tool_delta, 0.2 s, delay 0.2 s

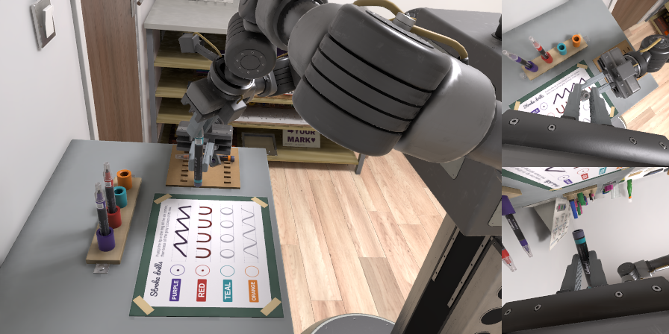R -57 458 660, -3 0 -100, 100 0 -3, 14. L -59 377 656, -37 87 33, 67 0 74, 15. Base. Camera 1481, 5 57 82, 100 -9 0

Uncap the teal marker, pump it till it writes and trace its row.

R500500500500500500486 L503501494500500500485 B500500500
